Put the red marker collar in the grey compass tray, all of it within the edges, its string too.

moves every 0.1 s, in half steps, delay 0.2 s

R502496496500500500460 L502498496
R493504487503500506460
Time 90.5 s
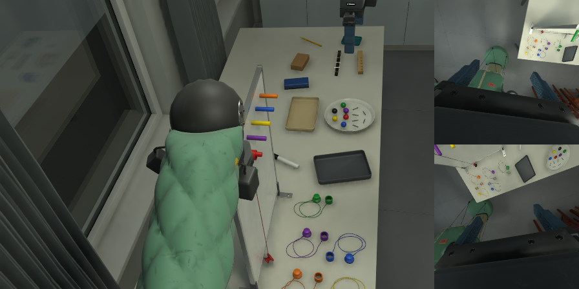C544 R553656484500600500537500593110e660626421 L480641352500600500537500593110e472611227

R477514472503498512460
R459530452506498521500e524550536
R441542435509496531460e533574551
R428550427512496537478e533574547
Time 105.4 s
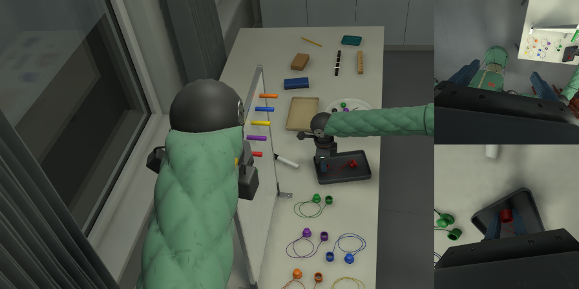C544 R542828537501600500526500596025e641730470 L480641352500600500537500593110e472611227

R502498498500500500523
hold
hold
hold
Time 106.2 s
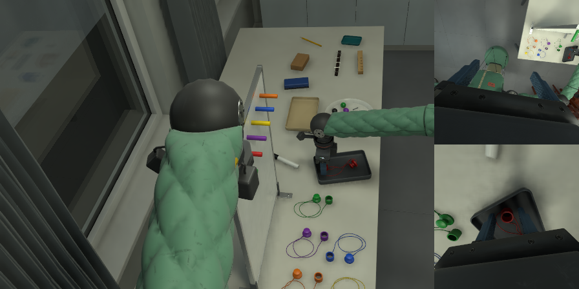C544 R542829537501600500526500596048e641730470 L480641352500600500537500593110e472611227

R502456498
R502434498
R502418498
R502408498
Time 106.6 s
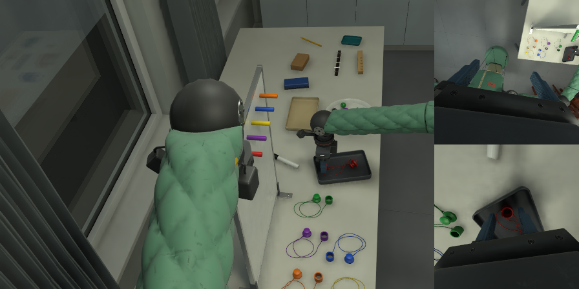C544 R542825537501600500526500596048e642727470 L480641352500600500537500593110e472611227

R504408498
R504408498
R504418496
R502436498
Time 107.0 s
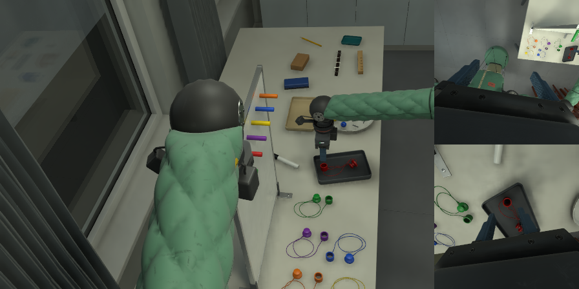C544 R542807537501600500526499596048e644715470 L480641352500600500537500593110e472611227

R502456498
R502478498
hold
hold
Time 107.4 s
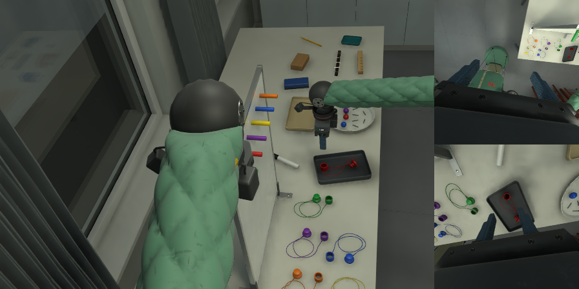C544 R542794537501600500526500596048e645707469 L480641352500600500537500593110e472611227

hold
R504494496
hold
R503494494
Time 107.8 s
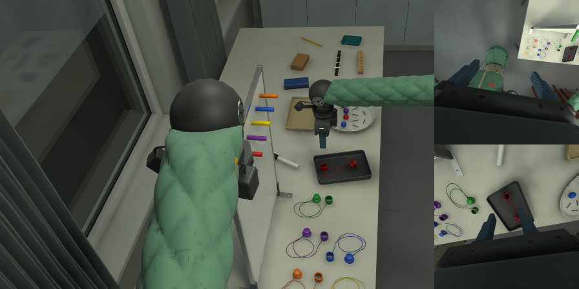C544 R542794537501600500526500596048e645707469 L480641352500600500537500593110e472611227

hold
hold
hold
R504494498
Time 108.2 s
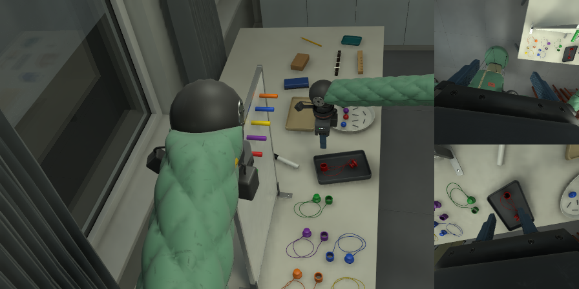C544 R542793537501600500526500596048e645706469 L480641352500600500537500593110e472611227

hold
hold
hold
hold
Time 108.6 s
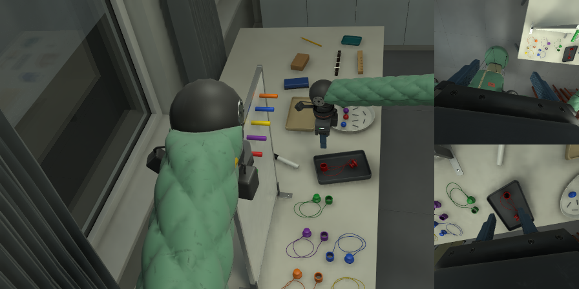C544 R543793537501600500526500596048e645706469 L480641352500600500537500593110e472611227

hold
hold
hold
hold
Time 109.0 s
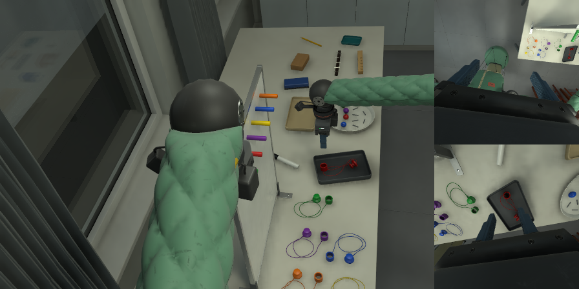C544 R542793537501600500526500596048e645706469 L480641352500600500537500593110e472611227

hold
hold
hold
hold
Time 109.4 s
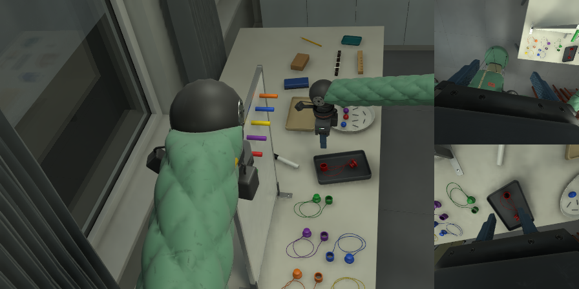C544 R542793537501600500526500596048e645706469 L480641352500600500537500593110e472611227

done
